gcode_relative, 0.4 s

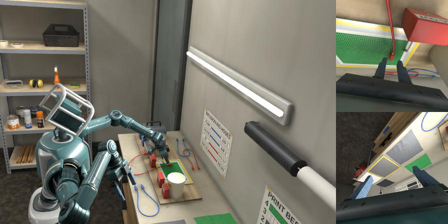R 306 -344 326, 39 -27 -88, 56 83 0, 110. L 667 235 77, 42 12 -90, 4 99 15, 29. Base. Camera 133 -1362 1137, 28 88 -39, 96 -28 7

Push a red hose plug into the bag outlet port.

T2 G91 G1 X13.3 Y3.8 Z-30.7 A0.3 B0.3 C0.0 S28.5
